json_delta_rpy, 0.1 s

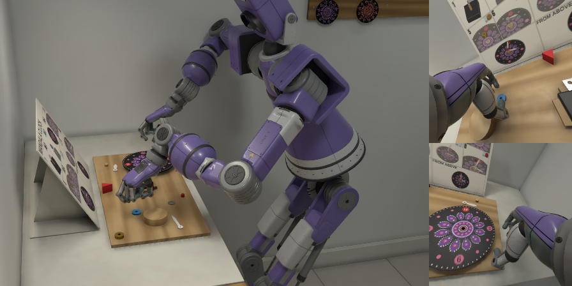R 385 -329 60, 9 19 -98, 91 -41 0, 35, tips 16 13 111, 15 81 112, 6 44 74, -10 40 66. L 513 61 42, 0 -2 -100, -96 -28 0, 19, tips 16 -23 106, 17 -71 107, 6 -43 74, -10 -40 66. Base. Camera 727 1611 921, -26 -88 -40, -96 27 3

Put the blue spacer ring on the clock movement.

{"left": {"position": {"x": 0.3, "y": 2.3, "z": -1.0}, "rotation": {"roll": -0.3, "pitch": -0.3, "yaw": 0.7}, "grip": 0.23}}
